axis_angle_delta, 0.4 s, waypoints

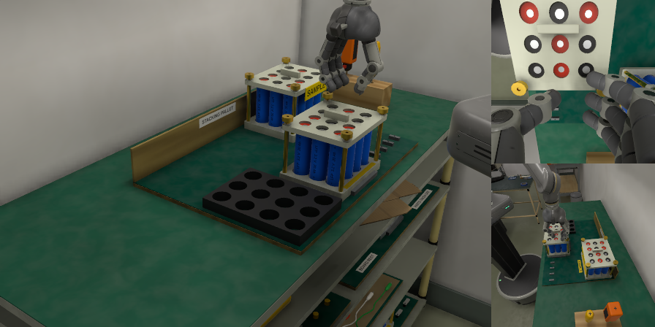R 561 20 206, 0 0 -100, 93 37 0, 32, tips 0 -29 176, 30 26 178, 0 26 178, -30 26 178. Base. Camera -393 843 623, 77 -45 -45, -50 -87 2

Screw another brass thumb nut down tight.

position: 1.4 0.7 -0.2; rotation: 0.00 0.00 1.00 40.2; gripper: 3.3; thumb: 0.0 0.0 0.0; index: 0.0 -0.1 -0.1; middle: 0.0 -0.1 0.0; ring: 0.0 -0.1 0.0
base: 0.0 0.0 0.0
